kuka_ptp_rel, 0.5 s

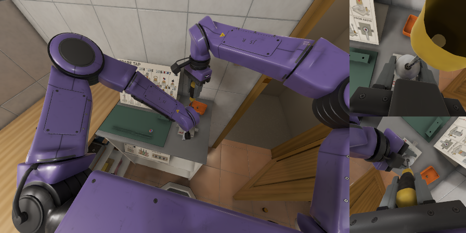R joints 124 6 70 72 94 105 -111, 507 32 313, 0 0 -100, 67 74 0, 30. L joints 124 14 50 119 -103 -69 135, 507 33 150, 67 -1 -74, -1 -100 0, 47. Torso joints 805. Base. Head 14 54. Camera 121 18 661, 56 14 -81, 25 -97 0

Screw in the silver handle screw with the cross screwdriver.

R: PTP_REL {A1 -0.97, A2 0.08, A3 -0.07, A4 0.48, A5 -0.21, A6 -1.13, A7 23.34}
R: GRIP(20.3)
L: PTP_REL {A1 -0.07, A2 0.02, A3 -0.02, A4 -0.12, A5 -0.02, A6 0.09, A7 -0.14}
L: GRIP(36.2)
